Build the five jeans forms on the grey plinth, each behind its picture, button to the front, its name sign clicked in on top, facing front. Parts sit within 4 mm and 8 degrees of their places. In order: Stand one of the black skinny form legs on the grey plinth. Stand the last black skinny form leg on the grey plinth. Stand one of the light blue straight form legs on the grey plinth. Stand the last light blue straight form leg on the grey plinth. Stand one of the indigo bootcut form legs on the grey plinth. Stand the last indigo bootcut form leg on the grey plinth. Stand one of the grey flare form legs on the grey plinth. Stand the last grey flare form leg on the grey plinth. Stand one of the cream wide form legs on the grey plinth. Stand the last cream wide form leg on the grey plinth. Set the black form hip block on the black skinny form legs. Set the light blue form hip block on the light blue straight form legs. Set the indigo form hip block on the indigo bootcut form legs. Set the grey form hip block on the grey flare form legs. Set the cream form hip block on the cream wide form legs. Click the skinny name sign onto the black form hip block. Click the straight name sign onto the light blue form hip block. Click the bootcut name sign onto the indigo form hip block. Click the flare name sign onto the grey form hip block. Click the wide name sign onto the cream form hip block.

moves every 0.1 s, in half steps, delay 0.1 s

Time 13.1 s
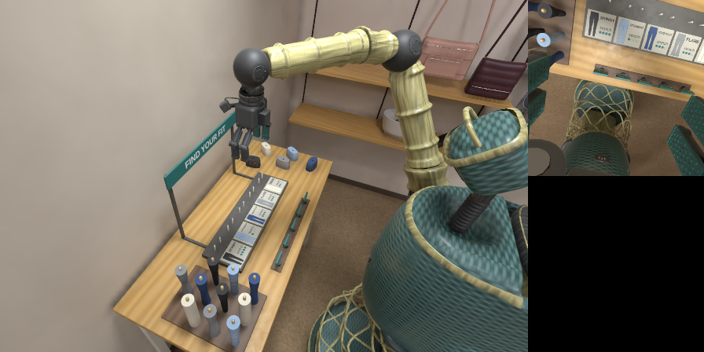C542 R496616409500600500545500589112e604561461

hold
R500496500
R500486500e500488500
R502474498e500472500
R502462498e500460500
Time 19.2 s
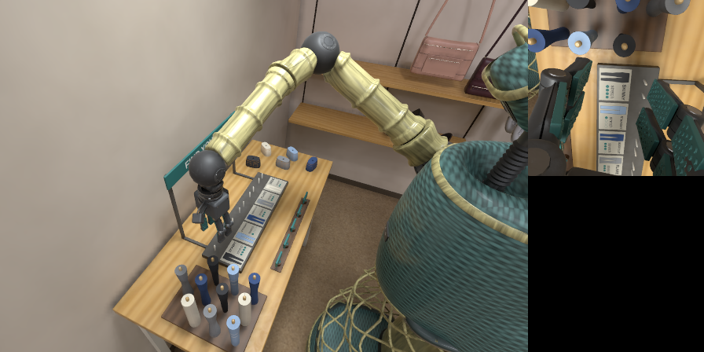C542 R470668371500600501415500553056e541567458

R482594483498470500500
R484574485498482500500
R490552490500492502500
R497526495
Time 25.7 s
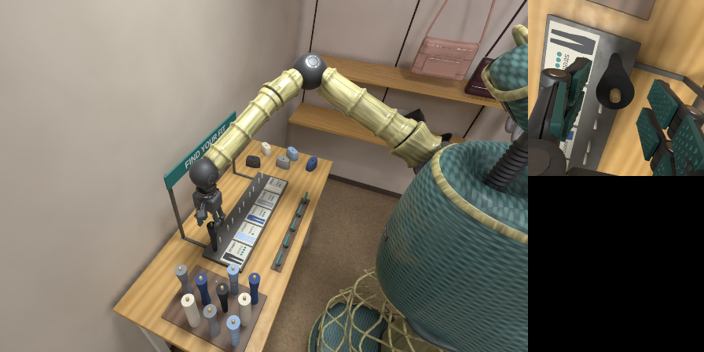C542 R461689400500600500408500539056e541583474

R518414451e512452479
R527442427500500498500
R533468407
R537492398e481480443
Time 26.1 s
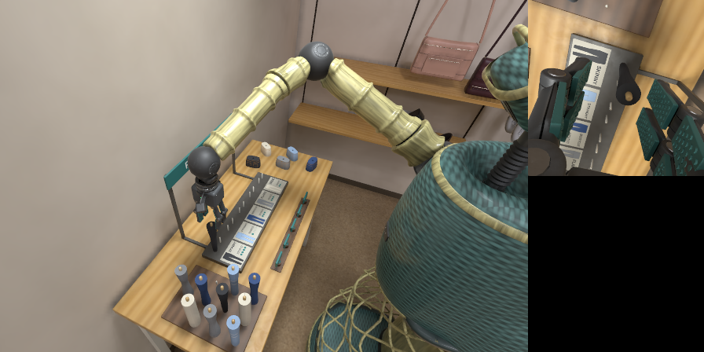C542 R466672385500600500408500539056e543572467

R541510395e477492440
R539526397e472500437
R536538402e471506435
R533548405e469514431
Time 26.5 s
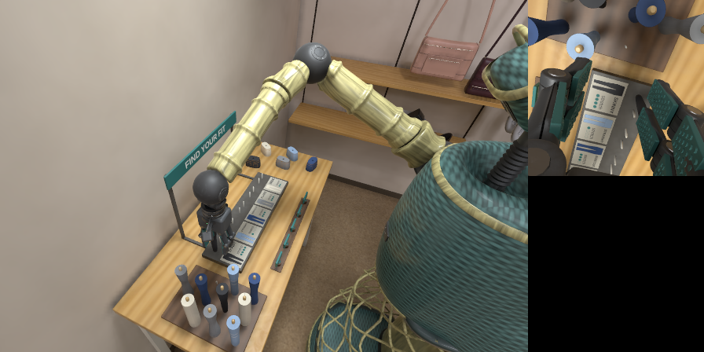C542 R474677363500600500408500539056e537571453

R527554406e466522430
R515548417e470524435
R501540438
R494528464
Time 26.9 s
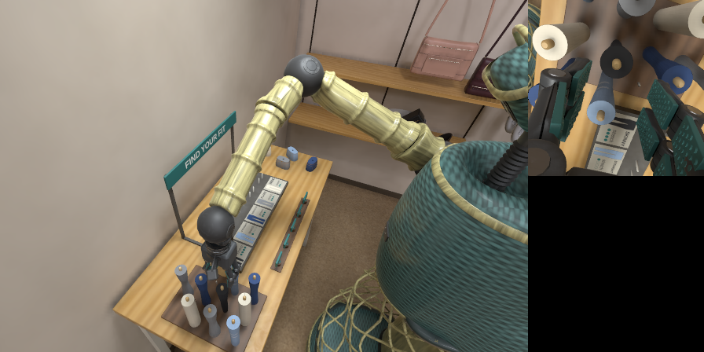C542 R477687346500600501408500539056e531576439

R497512486
hold
hold
hold
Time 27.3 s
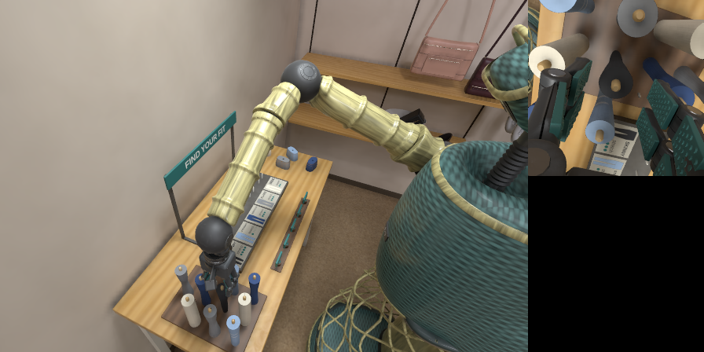C542 R477689344500600500408500539056e530577437

hold
hold
hold
R500516500
R500534500
